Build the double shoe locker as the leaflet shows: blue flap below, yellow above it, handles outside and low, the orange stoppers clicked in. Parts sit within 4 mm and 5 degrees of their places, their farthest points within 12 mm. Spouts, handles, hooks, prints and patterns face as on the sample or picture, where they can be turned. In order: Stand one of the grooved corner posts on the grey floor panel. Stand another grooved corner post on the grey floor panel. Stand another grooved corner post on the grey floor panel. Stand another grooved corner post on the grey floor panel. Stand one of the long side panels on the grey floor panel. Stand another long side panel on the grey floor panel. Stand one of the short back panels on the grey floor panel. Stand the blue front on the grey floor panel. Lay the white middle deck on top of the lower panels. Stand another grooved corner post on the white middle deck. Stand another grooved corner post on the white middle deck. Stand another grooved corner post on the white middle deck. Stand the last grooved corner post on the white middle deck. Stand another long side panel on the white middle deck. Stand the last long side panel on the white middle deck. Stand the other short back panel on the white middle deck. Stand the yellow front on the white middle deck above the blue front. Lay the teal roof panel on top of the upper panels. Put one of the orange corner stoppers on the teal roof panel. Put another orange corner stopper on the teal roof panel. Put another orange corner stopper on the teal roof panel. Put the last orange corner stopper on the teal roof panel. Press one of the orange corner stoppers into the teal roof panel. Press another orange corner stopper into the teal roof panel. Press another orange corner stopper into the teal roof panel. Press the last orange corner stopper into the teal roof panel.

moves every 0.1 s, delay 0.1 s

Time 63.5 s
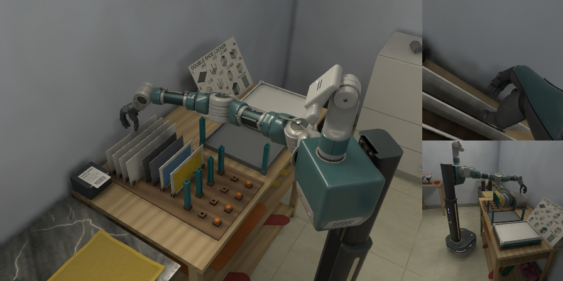C540 R415764588503600498417504556034t515523625i524571625m506571626r490540566l479539560e513709548

R503498496
R504498496
hold
hold
hold
R502505500t500504500i500497500m500497500
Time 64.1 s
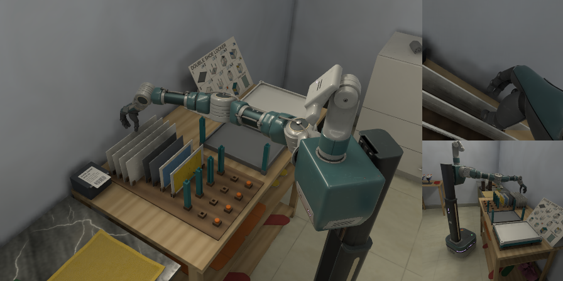C540 R415764588503600498417503556034t515523625i524571625m506571626r490540566l479539560e514709549

R502511501499499500500t500507500i500495500m500494500
R501517501i500495500
R501518500500499501500t500506500i500495500m500494500
R502515499t500505500i500495500m500494500
R504510499t500505500i500495500m500494500
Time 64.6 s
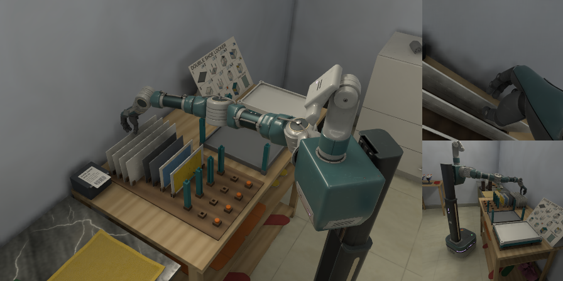C540 R414771588503600497417504555021t515529625i524566626m506565626r490540566l479539560e510711544

Rt500506500i500494500m500494500
R504500497t500506500i500494500m500494500
Rt500506500i500494500m500494500
Rt500506500i500494500m500494500
Rt500506500i500494500m500494500
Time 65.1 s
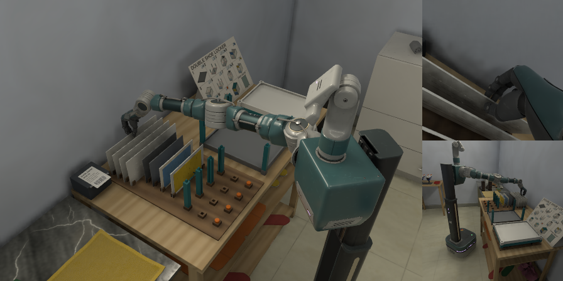C540 R414774589503600498417503555004t515538625i524557626m506556626r490540566l479539560e509712543

Rt500504499i500498500m500498499
Rt502519492i498493496m499492495r500500498l500501499
Rt504534482i496486492m498485490r500500497l500500497
Rt506542474i495480489m498479486
Rr500500497l500500497
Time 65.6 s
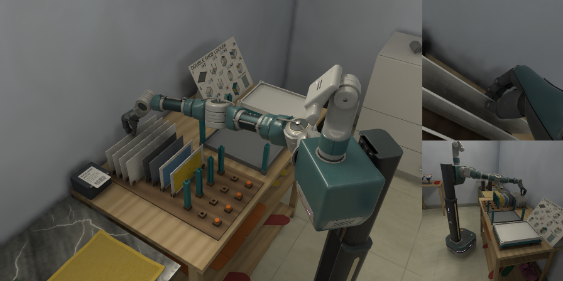C540 R414774589503600498417504555000t515541624i523554625m507554626r490540565l479539559e509712543

Rt506539476m497479487r500500497l501500497
hold
R505497497r500500497l501501498
Rr500500497l500500498
hold
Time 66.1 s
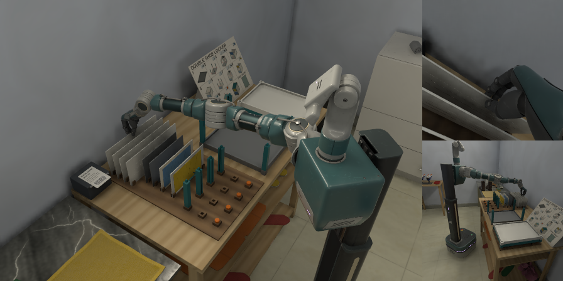C540 R414774589502600498417503555000t516542624i525554625m507554625r491540561l480539554e510713543

Rr499501497l500500498
hold
hold
Rl501498502
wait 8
R504489498
